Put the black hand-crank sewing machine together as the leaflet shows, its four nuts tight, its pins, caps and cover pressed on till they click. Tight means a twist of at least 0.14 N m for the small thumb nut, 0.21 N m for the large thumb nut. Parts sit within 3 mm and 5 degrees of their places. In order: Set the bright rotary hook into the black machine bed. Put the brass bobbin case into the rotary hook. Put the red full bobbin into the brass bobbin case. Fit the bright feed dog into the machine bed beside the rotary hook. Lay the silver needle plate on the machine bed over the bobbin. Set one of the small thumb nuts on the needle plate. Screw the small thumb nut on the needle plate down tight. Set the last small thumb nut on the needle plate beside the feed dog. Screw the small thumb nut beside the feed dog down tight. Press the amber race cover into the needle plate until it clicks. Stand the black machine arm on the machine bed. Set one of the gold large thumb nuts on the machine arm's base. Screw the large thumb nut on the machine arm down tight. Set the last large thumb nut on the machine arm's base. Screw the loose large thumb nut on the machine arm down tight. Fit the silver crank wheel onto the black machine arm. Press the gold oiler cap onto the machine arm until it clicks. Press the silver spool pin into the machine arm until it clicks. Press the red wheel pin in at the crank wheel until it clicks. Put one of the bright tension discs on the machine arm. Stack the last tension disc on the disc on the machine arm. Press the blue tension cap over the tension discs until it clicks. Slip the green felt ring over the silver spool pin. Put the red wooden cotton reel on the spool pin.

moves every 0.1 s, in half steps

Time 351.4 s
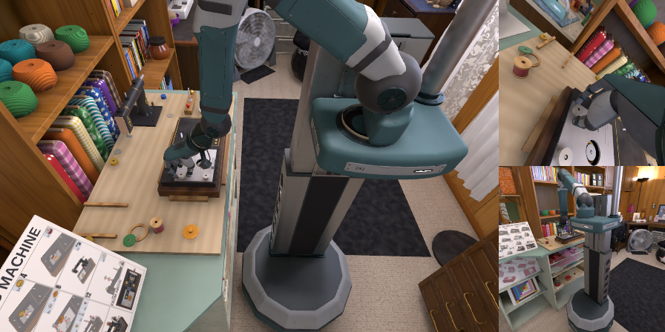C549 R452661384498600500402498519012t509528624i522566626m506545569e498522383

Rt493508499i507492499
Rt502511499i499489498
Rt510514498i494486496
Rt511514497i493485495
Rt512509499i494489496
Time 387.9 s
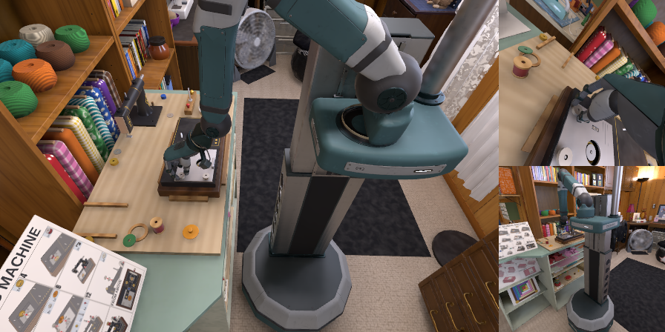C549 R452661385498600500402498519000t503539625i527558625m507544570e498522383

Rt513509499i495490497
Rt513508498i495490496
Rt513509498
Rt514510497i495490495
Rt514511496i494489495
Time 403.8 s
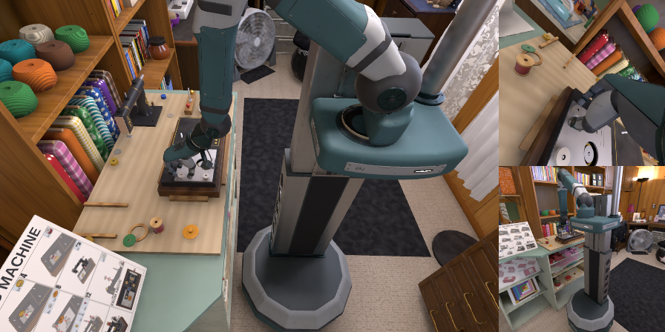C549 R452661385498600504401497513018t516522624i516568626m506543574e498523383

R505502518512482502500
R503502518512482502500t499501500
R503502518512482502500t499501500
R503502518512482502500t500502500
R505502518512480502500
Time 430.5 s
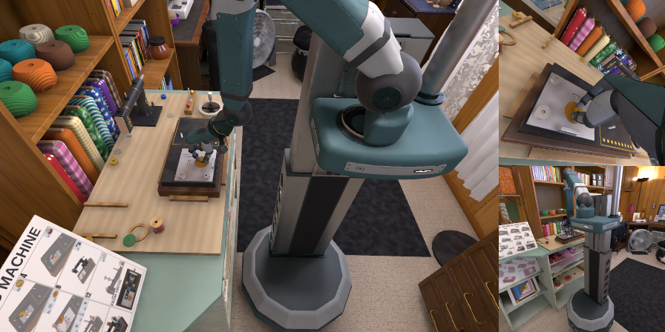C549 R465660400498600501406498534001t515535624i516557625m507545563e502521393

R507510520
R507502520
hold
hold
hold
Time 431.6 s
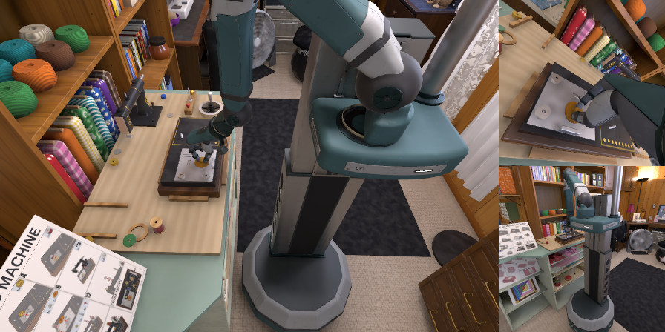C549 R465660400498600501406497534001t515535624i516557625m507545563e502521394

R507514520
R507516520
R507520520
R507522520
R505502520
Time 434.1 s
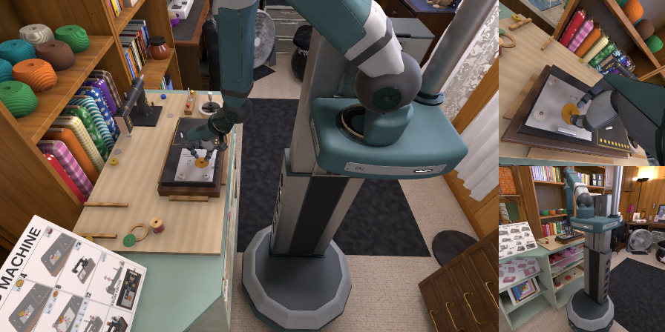C549 R465656400498600501406498534010t514528624i515562625m507545564e505518393

R507474520i500501500m500497505
Ri500501500m500499504
Rm500498505
Rt500500501m500499504
hold
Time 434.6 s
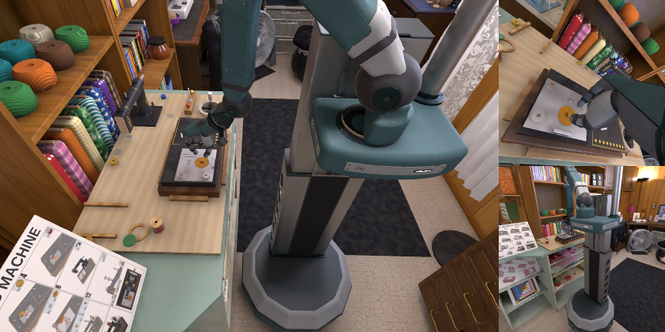C549 R465653400498600501406498534009t515529624i515564625m507543570e507514392

Rm499500502 B497500500
B490500500
Rm500501501 B481500500
Rm500501501 B472500500
Rm500501501 B464500501
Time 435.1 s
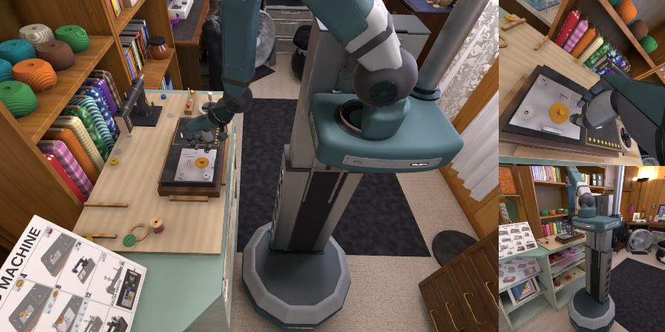C549 R466653407498600501406498534009t515529625i515564625m506542572e508514399

Rm500501502 B456500501
B450500501
B444500500
B438500500
B433500500
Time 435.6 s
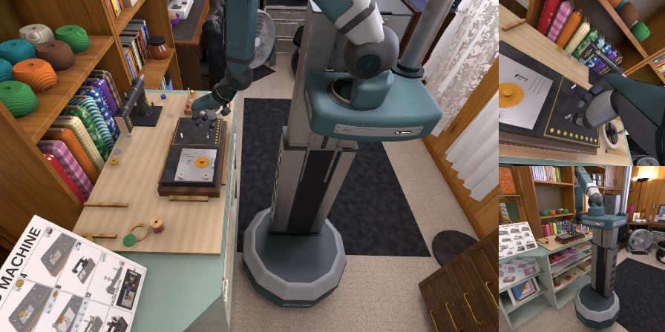C549 R467653433498600501406498534009t515529625i515564625m507543574e508514426

B430500501
B425500501
B425500501
B426500500
B428500500
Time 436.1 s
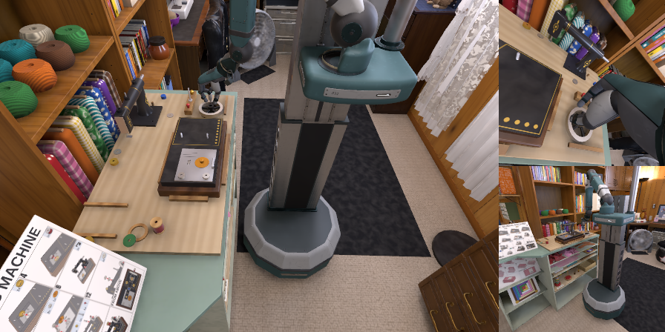C549 R468653472498600501406498534009t515529625i515564625m507543574e510514463

B431500501
B434500501
B436500501
B441500500
B449500500
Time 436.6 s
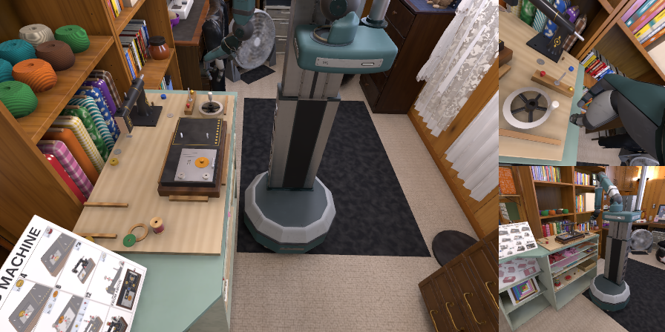C549 R469653509497600500406498534009t515529625i515564625m507543574e510515497

B456500500
B463500500
B471500500
B479500500
B488500501
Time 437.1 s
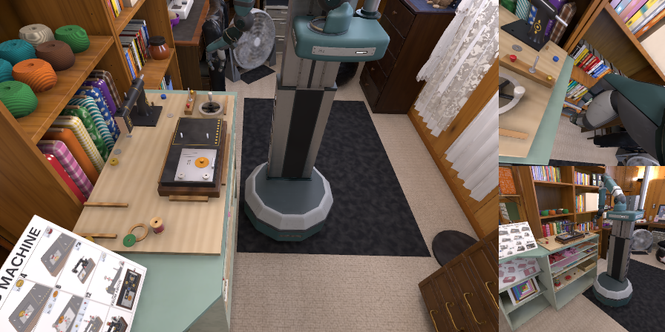C549 R470653527498600500406498534009t515529625i515564625m507543574e511515516

hold
hold
hold
hold
hold
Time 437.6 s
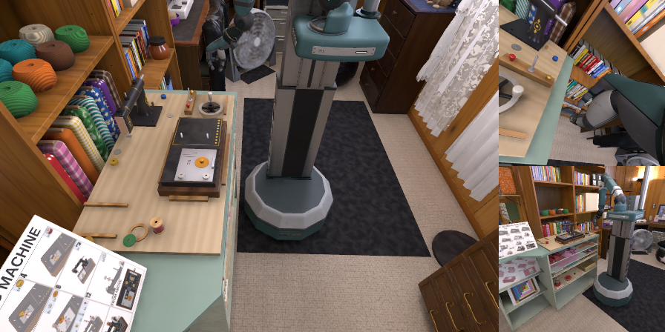C549 R470653527498600500406498533009t515529625i515564625m507543574e511515517

Ri500501500
Rt500493501i500510502m499500508
Rt500479502i501523503m498507527
Rt500466500i504535500m497532546
Rt500465498i503530498m496554542
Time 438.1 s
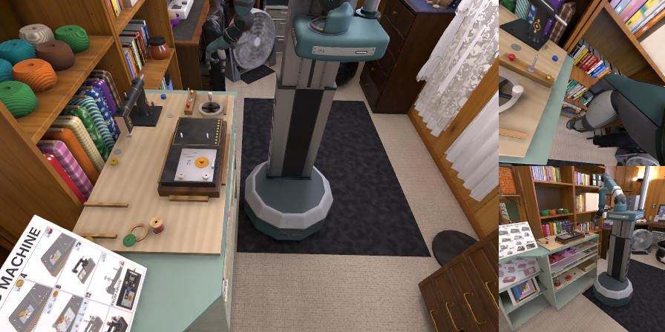C549 R470653527498600500406498533040t515512627i516586628m505549601e511515517

Ri505520496m499551524
Rt500488497m502531506
Rm502518500
hold
Rm500506500
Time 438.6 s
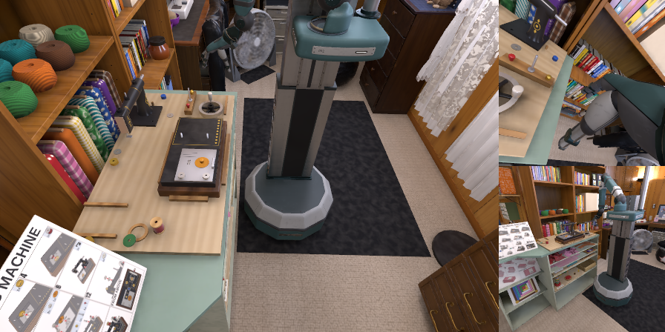C549 R470653527498600500406498533096t515488623i521603625m504605626e511515517

Rt500506501i500498500m500497499
R498500496502494498500t500510501i500489500m500488499
R492498492506488498500t500509501m500488500
R486496486510482496500t500507500m500494500
R482494483510478492500t500506500m500495500
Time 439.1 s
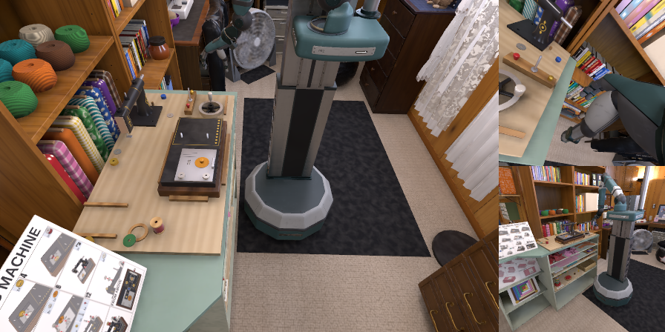C549 R468652525499600504403498526080t515498624i521592625m504595625e511514515

R479492479512472490500t500506500i500499500m500497500
R477492477514470490500t500503500
R475492475514468490500
R475492477514468490500
R475490475514468492500
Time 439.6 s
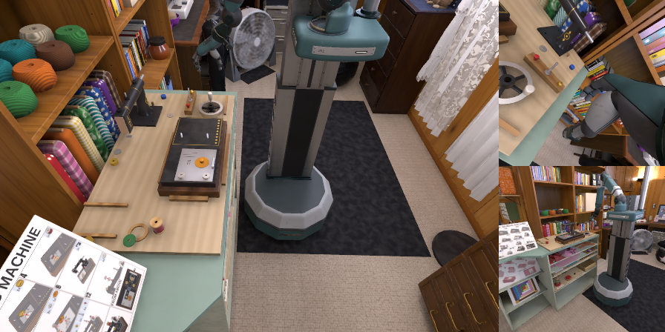C549 R462650521506598517400506500074t515503624i521591625m504592625e512512510

R475490475514468492500
R475492475514466490500
R475492475514468490500
R475492475514468492500
R477492475514468492500
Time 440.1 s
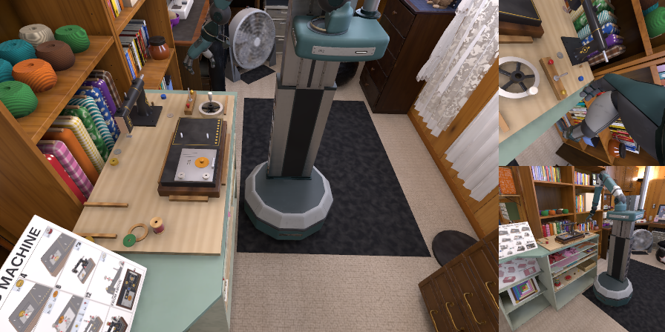C549 R456647516508595530405516475074t515503624i521591625m504592625e512511505

R477492475514466492500
R477492475514466492500
R477492475514468492500
R477492475512468492500
R477492475512468494500
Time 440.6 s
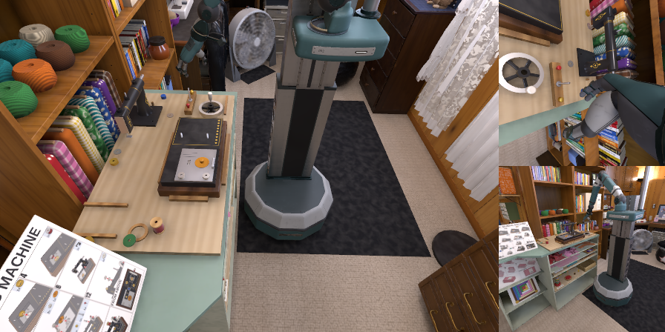C549 R449644510503590544419528448074t515503624i521591625m504592625e511511501

R477492475512466494500
R477490477512466492500
R477490477512466492500
R477492477512466494500
R477492475512466494500
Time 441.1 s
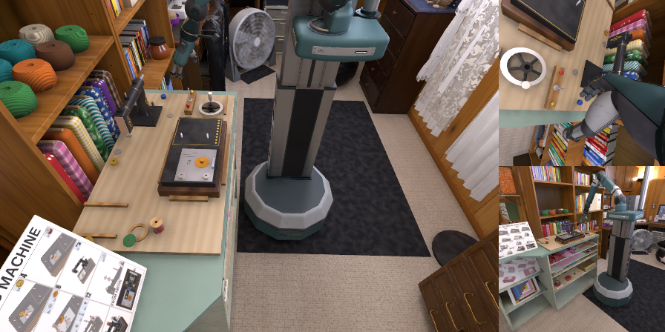C549 R442642504494584554441540430074t515503624i521591625m504592625e509513497

R477490475512466494500
R477490477512466494500
R477492477512466494500
R477492477512466494500
R477490477510466494500
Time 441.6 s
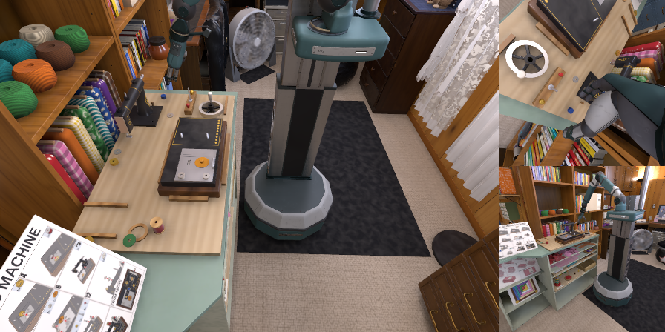C549 R435639498481579558467551420074t515503624i521591625m504592625e508514494

R477490477510466494500
R477490479510466494500
R477490479510466494500
R477490479510466494500
R475490479510466494500
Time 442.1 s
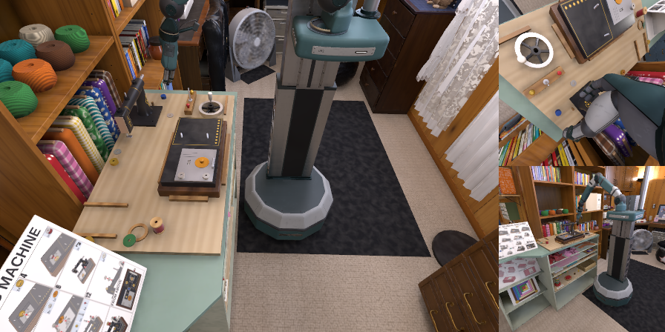C549 R428636493467575557496560420074t515503624i521591625m504592625e506517490

R475490479510466494500
R477490479510464494500
R477490479508464494500
R475490479508466494500
R475490479508466494500
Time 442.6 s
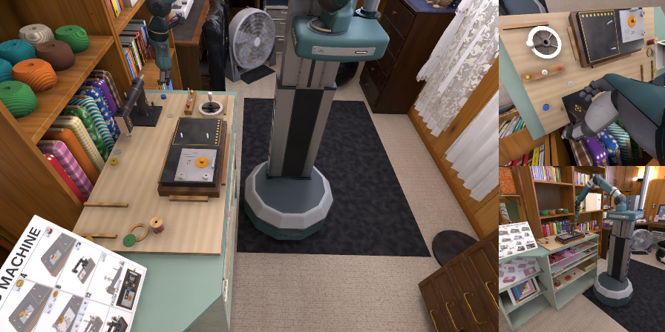C549 R421633487455573551524565428074t515503624i521591625m504592625e503520488

R475490479508464494500
R475490479508464494500
R475488479506466494500
R473488481506466494500
R473490481506464494500
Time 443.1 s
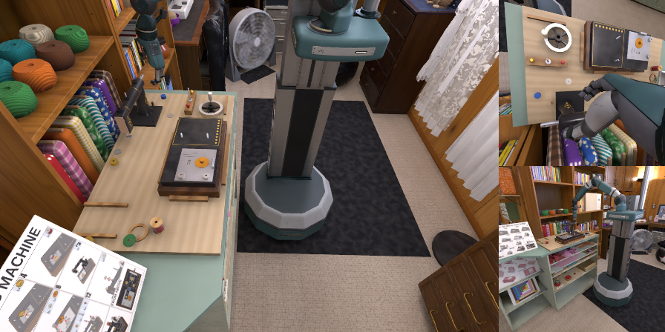C549 R413630481445573539549567444074t515503624i521591625m504592625e500525485

R473488479506464494500
R475488479506464494500
R473488479504464494500
R473490481504464494500
R473488481504466494500
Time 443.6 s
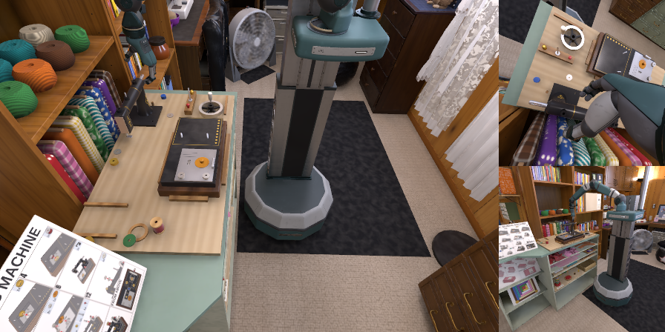C549 R406626475439576523568565467074t515503624i521591625m504592625e496532483

R473490481504466494500
R473492481504466494500
R473494481502466494500
R476496483502470494500
R482500485502476496500
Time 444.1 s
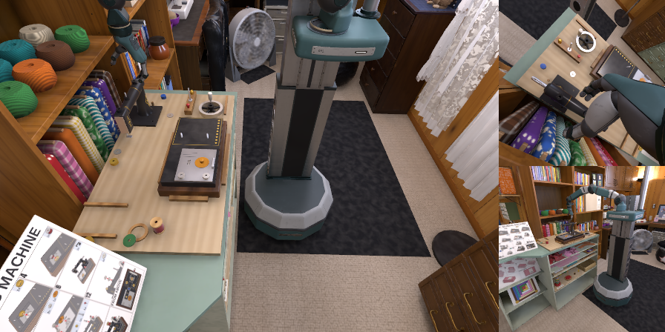C549 R399624470439579508578561489074t515503624i521591625m504592625e492543481

R488506488500484498500
R494512494500490498500
R498510498500494500500
hold
hold
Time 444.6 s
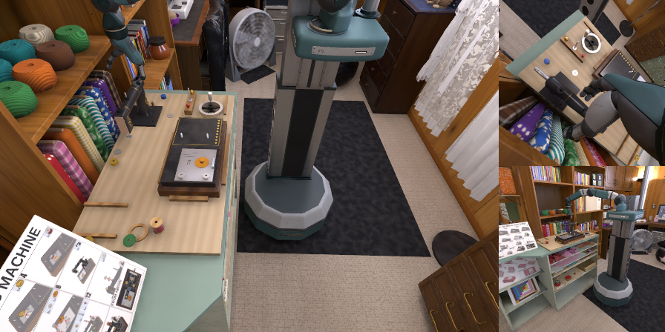C549 R396626467440580501580560499074t515503624i521591625m504592625e490549480

hold
hold
hold
R502500496
R502500494
R504500490
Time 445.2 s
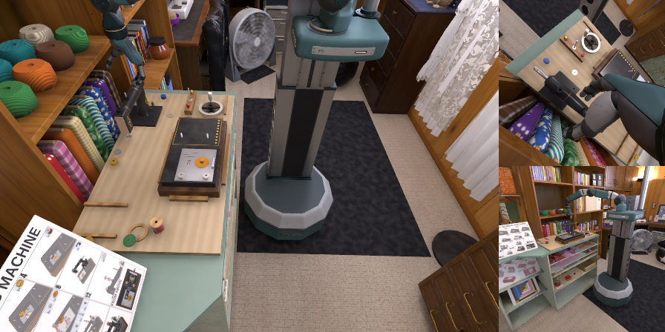C549 R396626467440580501580560499074t515503624i521591625m504592625e490549480

R504500490
hold
hold
hold
hold
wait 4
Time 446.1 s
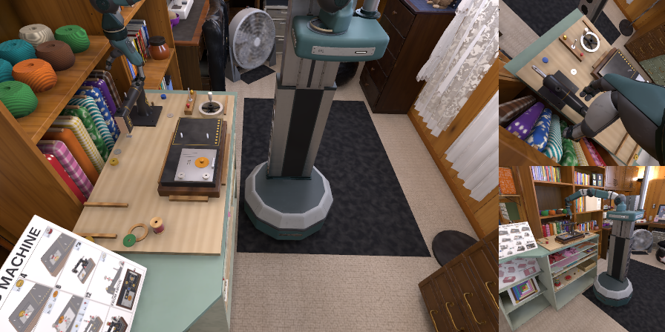C549 R396626465440580501580560499074t515503624i521591625m504592625e490550479

R504514504
R506528508
R508542510
R506550512500502500500
R506556508
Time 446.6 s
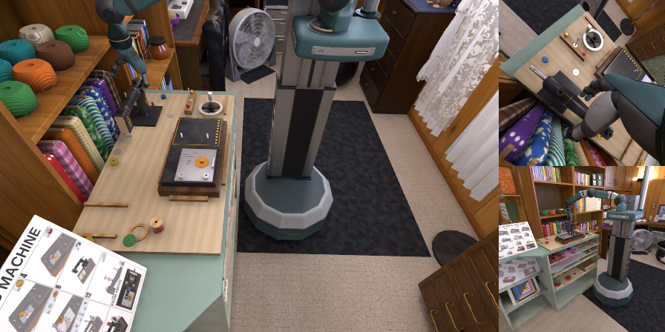C549 R397635468440580502580560498074t515503624i521591625m504592625e490551480

R504556504
R504556500
R502556500
R494552500
R486546500
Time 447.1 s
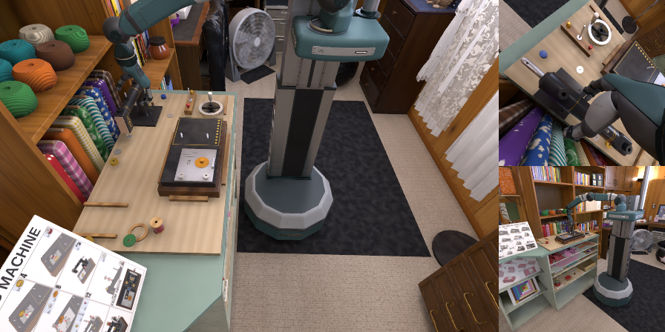C549 R396649468441580502580559498074t515503624i521591625m504592625e488561480

R484536500
R486526500
R494514502
hold
R502498500
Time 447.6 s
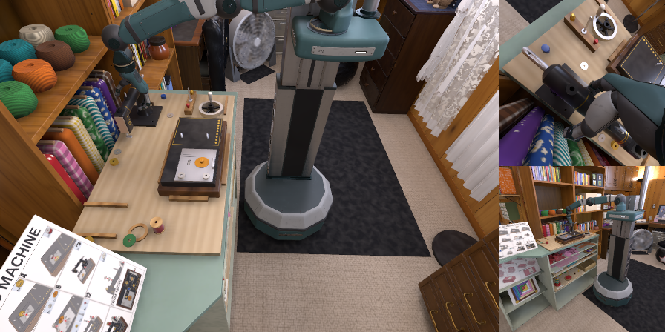C549 R394654468441580502580559498074t515503624i521591625m504592625e487574480

hold
hold
Rt500506500i500495500m500495500
R502502500
Rt500506500i500495500m500495500
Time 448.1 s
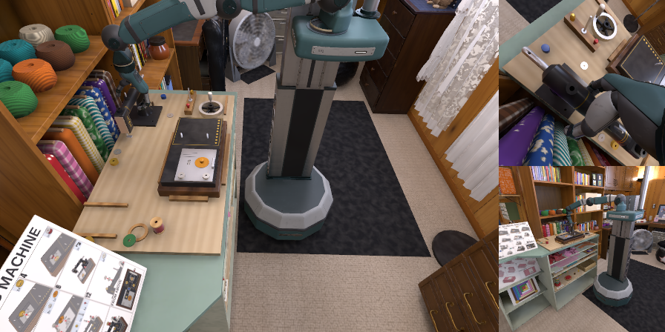C549 R394653468440580502580560498065t515507624i521587625m504588625e487574480

Rt500505500i500495500m500495500
Rt500505500i500495500m500495500
Rt500505500i500495500m500495500
Rt500504500i500495500m500495500
Rt500504500i500495500m500495500
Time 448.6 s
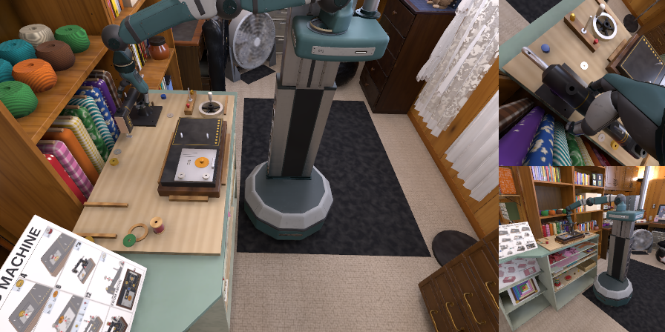C549 R394653468440580502580560498053t515513624i521580625m504581625e487574480

Rt500504500i500495500m500495500
Rt500504500i500495500m500495500
Rt500504500i500495500m500495500
Rt500504500i500495500m500495500
Rt500504500i500495500m500495500
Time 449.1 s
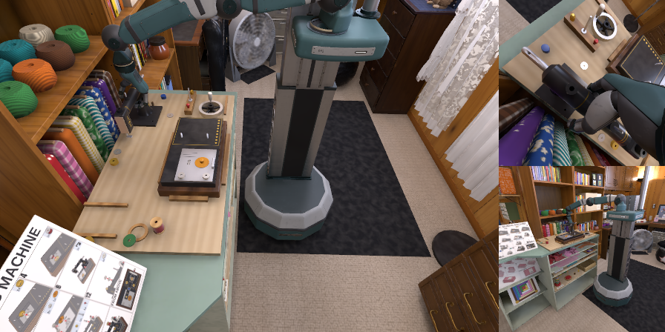C549 R394653468440580502580560498038t515519624i521572625m505573625e487574480

Rt500504500i500495500m500496500
Rt500504500i500495500m500496500
Rt500504500i500495500m500496500
Rt500504500i500495500m500496500
Rt500504500i500495500m500496500
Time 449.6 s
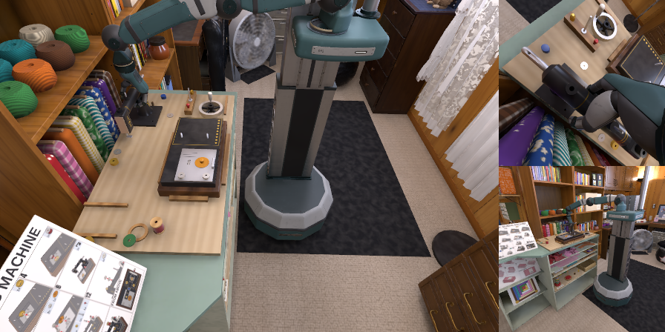C549 R394653468440580502580560498026t515525624i521565626m505567625e487574480

Rt500504500i500495500m500496500
Rt500504500i500495500m500496500
Rt500504500i500494500m500496500
Rt500504500i500499500m500495500
Rt500504500i500500499m500495500
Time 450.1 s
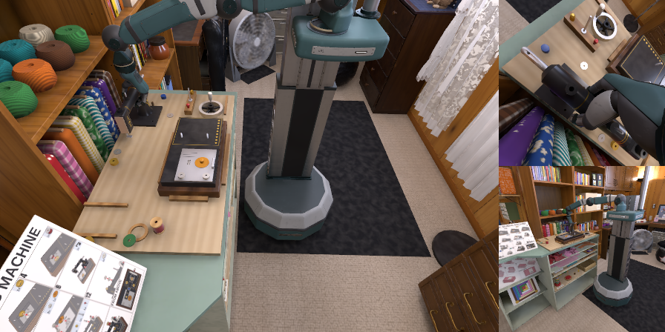C549 R394654468440580502580560498016t516530624i521561626m505561625e487574480

Rt500504500m500495500
Rt499499500m499495500
Rm499495500
Ri500501500m500495500
Rm500495500
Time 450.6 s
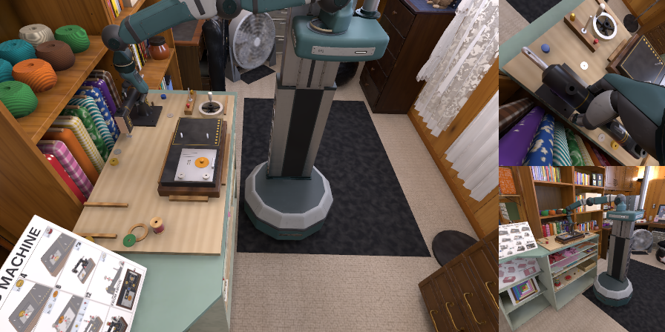C549 R394653468440580502580560498013t515530624i521562625m504553625e487574480

Rt501516496i500492498m501497498
Rt503530488i499481493m501493495
Rt505539481i499475489m501490493
Rt505534483i499477489
Rt504530485
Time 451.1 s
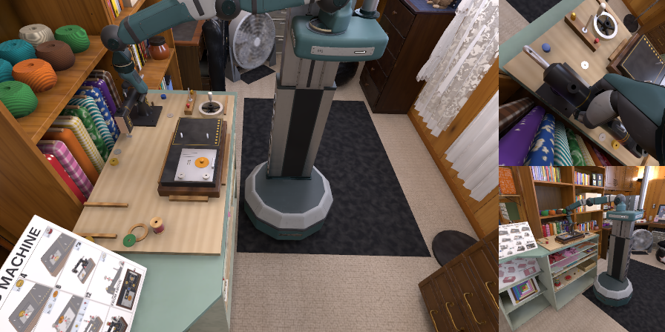C549 R393654468440580502580560498000t515540621i519556622m505548622e487575480

Rt504528486
Ri501481492
hold
hold
R506498498500502500500
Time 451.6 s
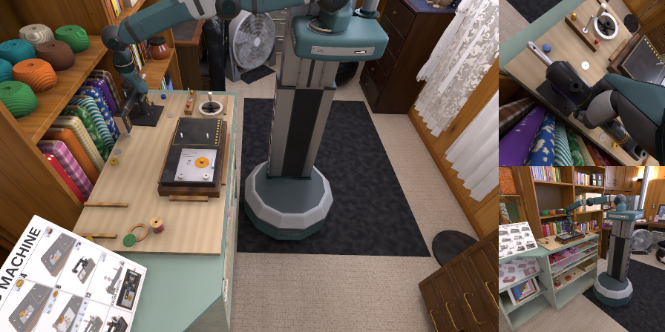C549 R393654469440580502580560498000t516540621i517556622m505547621e487575480

hold
hold
hold
Ri502480491m500495497
hold
R508494498
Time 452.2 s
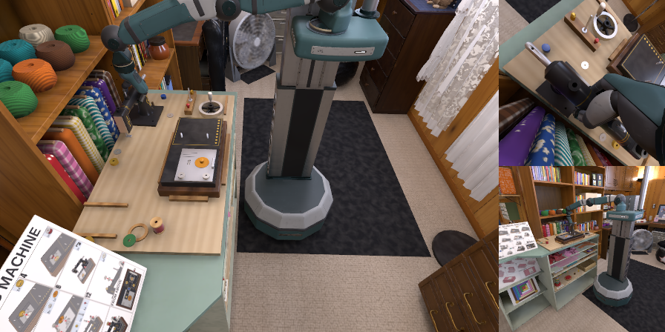C549 R393654468441580502580560497000t517541621i521555622m505547621e487575480

R508482500500498500500t501527487i499482492m499495498
R508468502
R510448502
R512432500t504524488i500480491
R518420500
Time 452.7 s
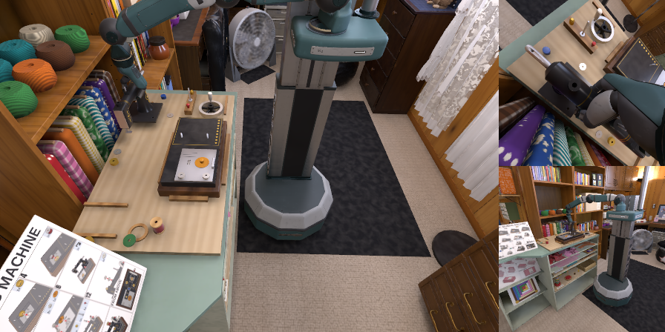C549 R394647468440580502580560498000t515543620i519556622m503548622e487564480

R518420500
R514426502
R512436502i497481492
R510446502
R512458500
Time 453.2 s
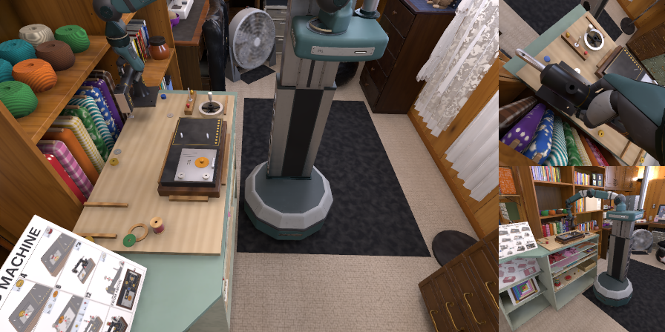C549 R395631468440580502580560498000t515543620i522555622m503548622e490551480

R510472500
R510486502500500496500
R508492502
hold
Rt504522489i497480491m502493496
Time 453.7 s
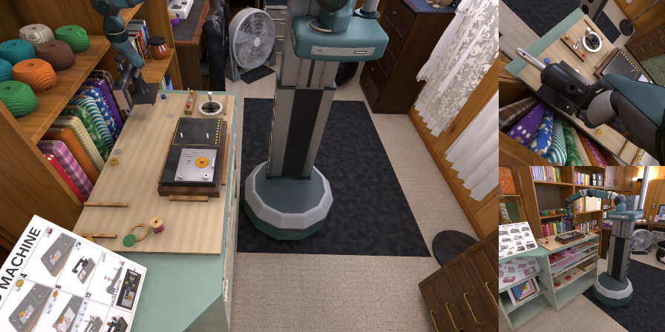C549 R396629468440580502580560498000t515543620i522556622m503548622e490550480

hold
hold
R510490502500500496500
hold
hold
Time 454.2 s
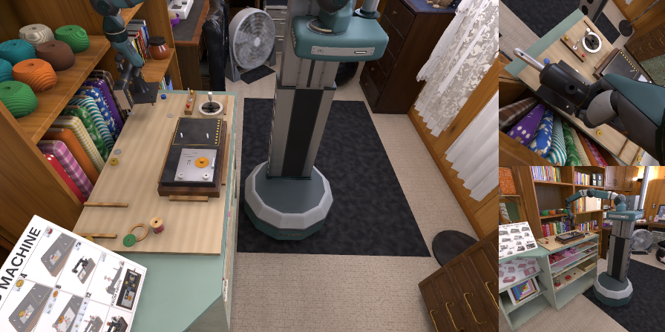C549 R396628468441581502581559498000t516543620i523556622m506548622e490551480

hold
hold
hold
R526492489
R543492477500502498500
